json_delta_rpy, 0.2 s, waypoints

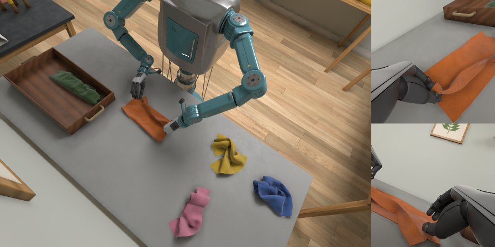R 446 -35 835, 57 45 -68, 77 0 64, 16, tips 15 31 124, 21 62 125, 4 62 125. L 490 220 836, -27 -29 -92, -94 27 19, 0, tips 15 -44 125, 23 -51 126, 5 -47 126. Base. Camera 895 493 1792, -44 -20 -87, -59 80 12

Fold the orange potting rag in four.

{"right": {"position": {"x": -17.4, "y": -0.9, "z": -0.3}, "thumb": {"thumb_x": 0.1, "thumb_y": -0.8, "thumb_z": 0.1}, "index": {"index_x": 0.0, "index_y": -0.2, "index_z": 0.0}, "middle": {"middle_x": 0.0, "middle_y": -0.1, "middle_z": 0.0}}, "left": {"position": {"x": 0.2, "y": -0.1, "z": 0.1}, "thumb": {"thumb_x": 1.2, "thumb_y": -15.7, "thumb_z": -5.6}, "index": {"index_x": -2.9, "index_y": 12.1, "index_z": -4.9}, "middle": {"middle_x": -0.3, "middle_y": 4.1, "middle_z": -2.4}}, "base": {"forward": -0.1, "left": 0.2, "turn_left": 0.0}}
